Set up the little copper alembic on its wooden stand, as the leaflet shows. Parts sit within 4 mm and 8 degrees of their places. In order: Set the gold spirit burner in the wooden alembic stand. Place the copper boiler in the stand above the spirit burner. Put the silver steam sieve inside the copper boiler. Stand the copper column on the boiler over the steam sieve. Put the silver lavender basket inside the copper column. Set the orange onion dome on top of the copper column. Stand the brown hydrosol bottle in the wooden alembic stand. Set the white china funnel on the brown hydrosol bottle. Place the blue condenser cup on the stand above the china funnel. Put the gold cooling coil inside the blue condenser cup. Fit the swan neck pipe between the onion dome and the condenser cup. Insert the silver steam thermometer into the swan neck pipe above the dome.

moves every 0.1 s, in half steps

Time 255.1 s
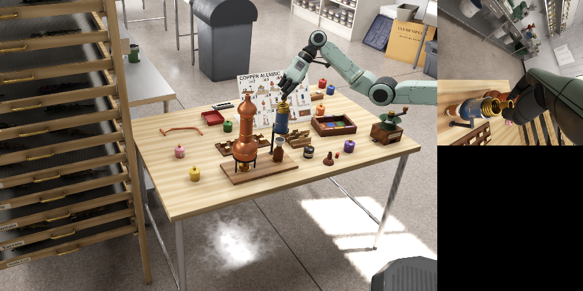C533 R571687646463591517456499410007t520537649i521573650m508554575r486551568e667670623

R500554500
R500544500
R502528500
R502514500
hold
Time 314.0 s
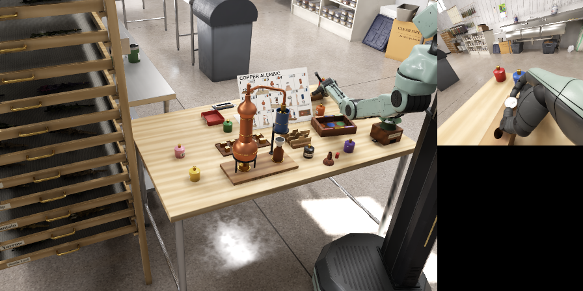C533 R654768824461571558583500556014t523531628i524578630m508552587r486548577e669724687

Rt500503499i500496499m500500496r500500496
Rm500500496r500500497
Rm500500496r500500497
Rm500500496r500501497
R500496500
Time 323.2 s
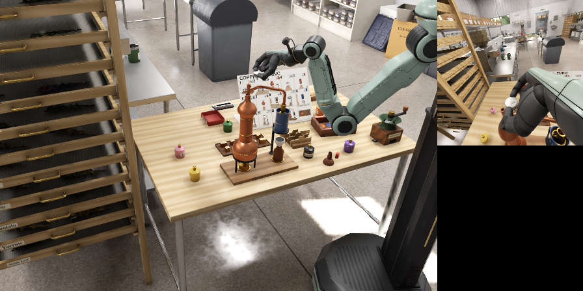C533 R537656630432571484477499597014t522532629i523578631m508554578r486551570e625695608

hold
hold
R494500498
R487500497
R478502495
R474502494
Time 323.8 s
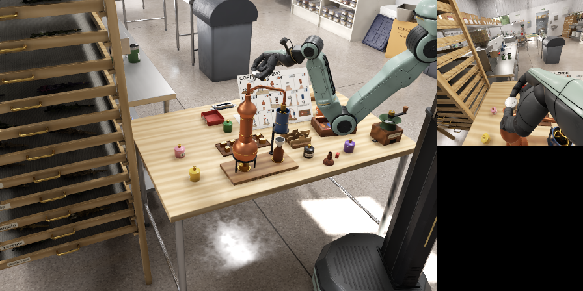C533 R534657630432571484477499597014t522532629i523578631m508554578r486551570e624694607

R474500494
R477498494500500500500
R484500495
R491500498
R496500499
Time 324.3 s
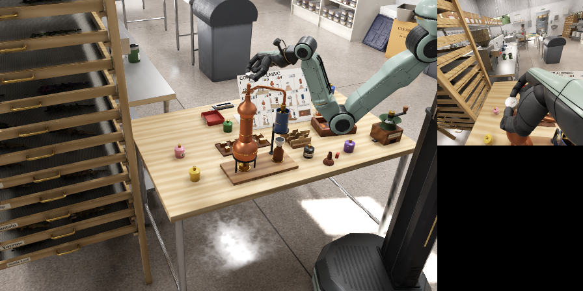C533 R529657628432572484477499597014t522532629i523578631m508554578r486551570e622693606

hold
hold
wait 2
R500502500
R500506500
R500510500
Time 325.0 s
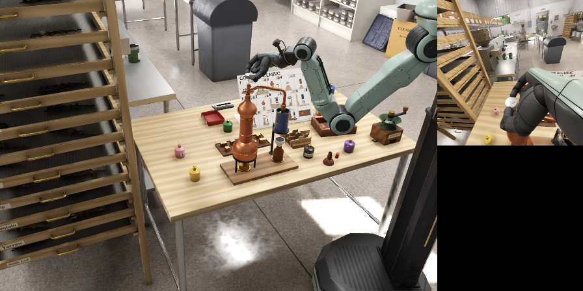C533 R528658628432571484477499597014t522532629i523578631m508554578r486551570e622693606

R500512500
R500512500
R502510501
R502510501
R500510500
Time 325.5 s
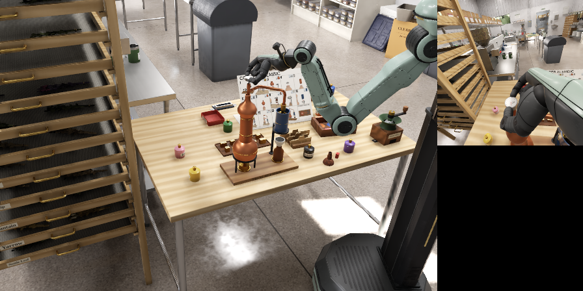C533 R528661628432571484477499597014t522532629i523578631m508554578r486551570e625695606

R500512500
R500512500
R500512500
R500510500
R500508500
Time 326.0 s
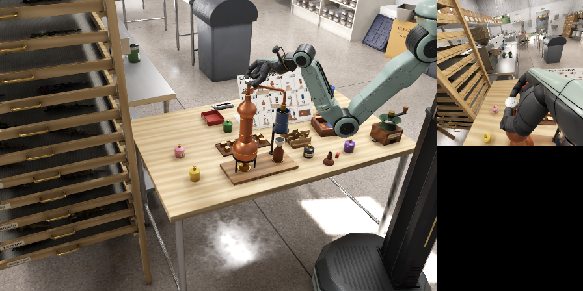C533 R528664628432571484477499597014t522532629i523578631m508554578r486551570e627696606

R500506500
hold
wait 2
Rt500501499i501497499
Rt500501500i500499500
Rt500499500i500501500
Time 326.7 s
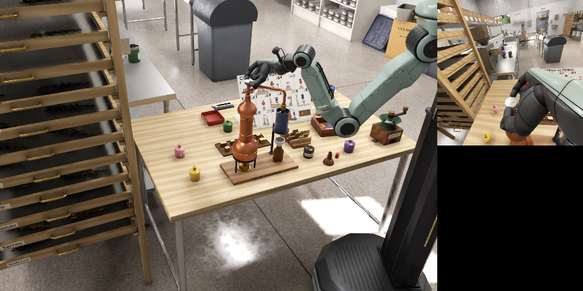C533 R528665628432571484477499597015t522532629i524579631m508554578r486551570e628697606

hold
Rt500498500
Ri500501500
Rt500496500i499503500
Rt500493500i499509499m500499504r500499503
Ri499507499m500499507r500499506
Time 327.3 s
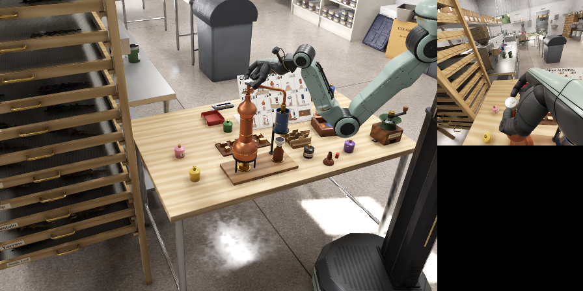C533 R528665628432571484477499597022t522527629i523584631m508554578r486550570e628697606

Rt500497500m500500507r500499507
Rm500500507r500499506
R503492500t500501500r500499504
R506480502m500499504
R509464502
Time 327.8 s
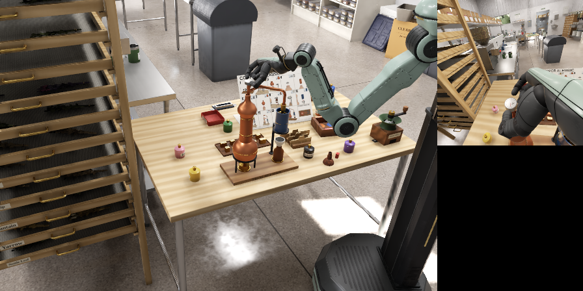C533 R529663629432571484477499597026t522525629i522588630m508553589r486548579e627696606

R510452500r500500501
R507442501
R502438501
R499440502
R500450500
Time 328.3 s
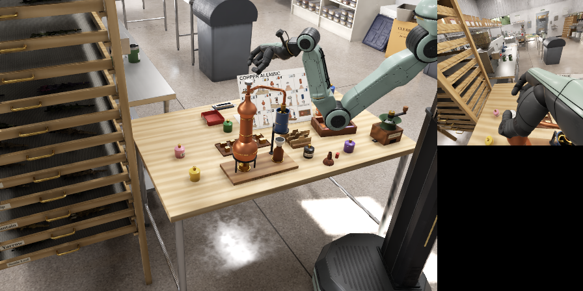C533 R530647629432571484477499597026t522525629i522588630m508552590r486548580e616688607

R500468500
R500484500
R500492500
hold
hold
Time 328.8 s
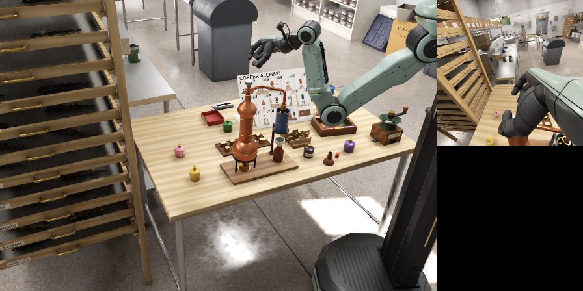C533 R530642629432571484477499597026t522525629i522588630m508552590r486548580e613684607

hold
hold
hold
hold
hold
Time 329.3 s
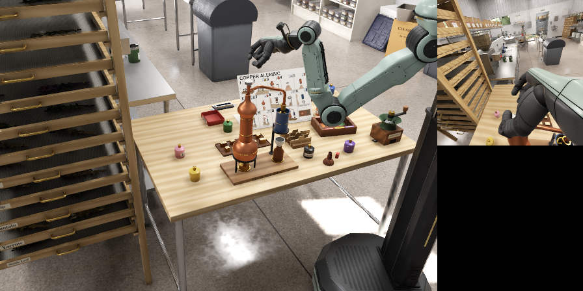C533 R530643629432571484477499597026t522525629i522588630m508552590r486548580e613684607

hold
hold
hold
hold
hold
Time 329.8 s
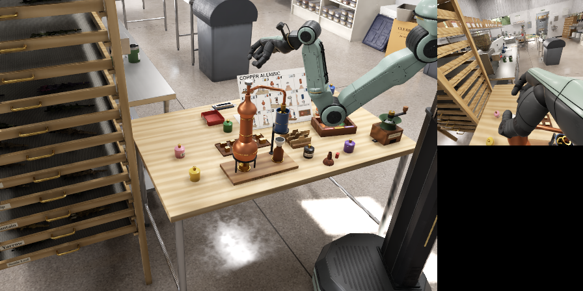C533 R530643629432571484477499597026t522525629i522588630m508552590r486548580e613684607

done
